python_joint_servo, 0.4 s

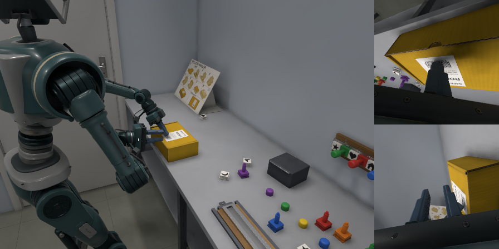R joints 17 23 -75 107 -61 -93 1, 419 -106 901, 95 -30 -13, -12 4 -99, 25. L joints 59 21 -84 83 64 -48 10, 506 -34 852, 24 -50 -84, 80 59 -12, 0. Torso joints 456. Base. Camera -186 -926 1456, 61 66 -44, 73 -68 0
right.servo_j([0.289, 0.399, -1.317, 1.868, -1.063, -1.617, 0.022])
right.gripper.move(0.025)
left.servo_j([1.033, 0.369, -1.469, 1.449, 1.109, -0.837, 0.179])
left.gripper.move(0.000)
torso.move(0.456)
base.move(0.000, 0.000, 0.000)

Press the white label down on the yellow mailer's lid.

right.servo_j([0.286, 0.464, -1.294, 1.951, -1.043, -1.613, -0.002])
right.gripper.move(0.060)
left.servo_j([1.094, 0.549, -1.415, 1.648, 1.190, -0.926, 0.169])
left.gripper.move(0.052)
